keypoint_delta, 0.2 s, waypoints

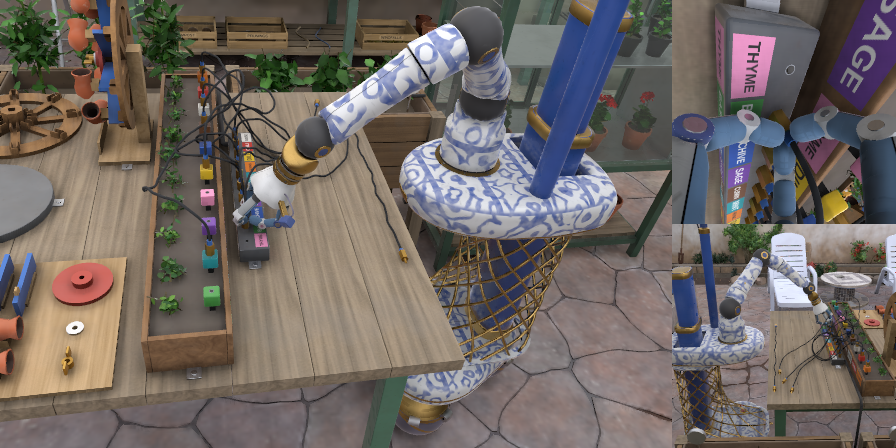R -117 753 918, -51 86 6, -85 -51 12, 8, tips 0 -9 129, 11 8 132, -12 7 133. Base. Camera 805, 6 63 77, 100 -9 0

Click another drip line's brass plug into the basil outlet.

R500517500495497502509506500t500510494i479488482m522487481 B500500500
